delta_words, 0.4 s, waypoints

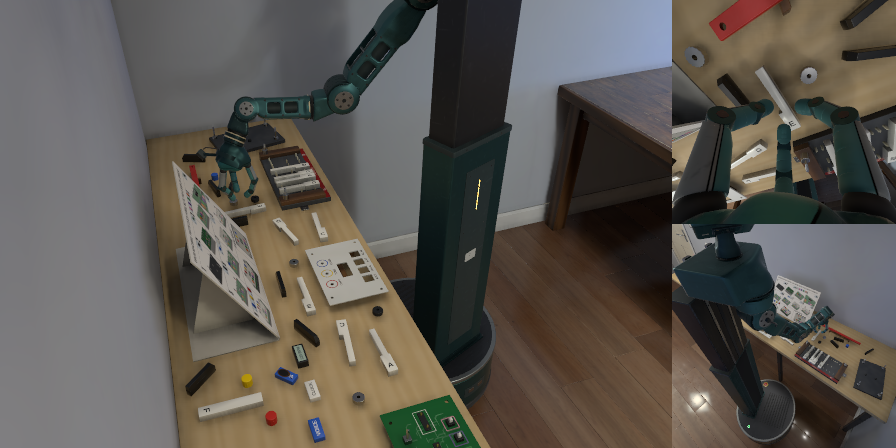R -310 883 1423, 0 100 2, 63 -2 78, 30, tips 0 -23 153, 21 12 153, -20 12 153. Base. Camera 954, -2 58 82, 100 3 0

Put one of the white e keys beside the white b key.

R left 7 down 18 near 20 tipnear 1 close 1t500500500i500500500m499501500 B500500500
